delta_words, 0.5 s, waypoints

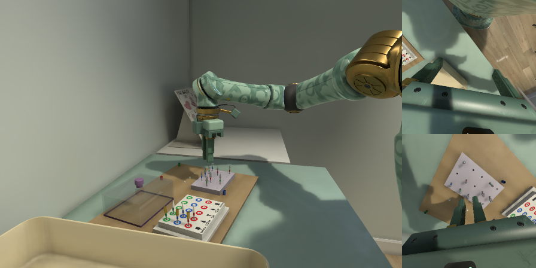R 20 245 710, 0 100 -1, 40 -1 -92, 17. L 273 16 189, 0 100 0, 40 0 -92, 110. Base. Camera 335, 0 24 97, 100 0 0

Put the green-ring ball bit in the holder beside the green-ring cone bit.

R right 3 down 35 away 25 tipaway 1 L right 0 tipaway 0 B500500500
